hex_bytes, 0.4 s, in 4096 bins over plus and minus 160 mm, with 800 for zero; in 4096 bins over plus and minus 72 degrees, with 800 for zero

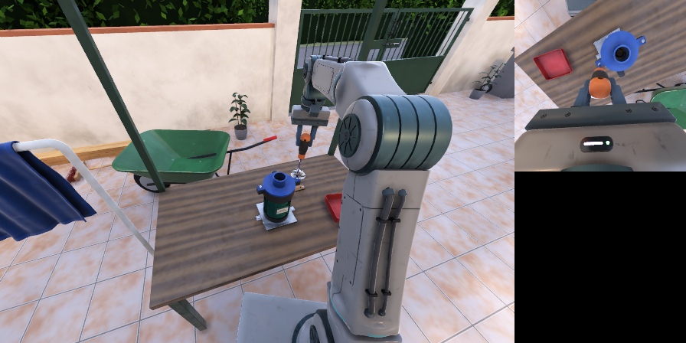R 164 362 550, -2 100 -5, -100 -2 9, 32. Base. Head 7 42. Camera 750, 0 67 74, 100 0 0

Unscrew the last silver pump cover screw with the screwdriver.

8137E37F979C7EAD8FCC3800800800800800
